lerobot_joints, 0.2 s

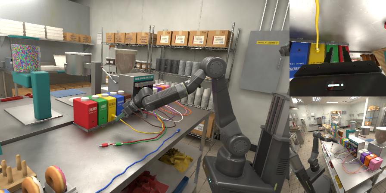R joints -5 33 85 -29 20 37, 723 -33 88, 70 -10 -70, 14 99 0, 27. Torso joints 340. Base. Camera 508 891 471, 7 -97 -25, -99 -9 7
{"j1.pos": -5.4, "j2.pos": 32.8, "j3.pos": 84.6, "j4.pos": -28.7, "j5.pos": 20.3, "j6.pos": 36.6, "grip.pos": 25, "t1.pos": 339.7, "forward.pos": 0.0, "left.pos": 0.0, "turn_left.pos": 0.0}

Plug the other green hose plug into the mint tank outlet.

{"j1.pos": -8.5, "j2.pos": 30.5, "j3.pos": 85.0, "j4.pos": -8.5, "j5.pos": 19.8, "j6.pos": 10.9, "grip.pos": 25, "t1.pos": 339.7, "forward.pos": 0.0, "left.pos": -0.1, "turn_left.pos": 0.0}
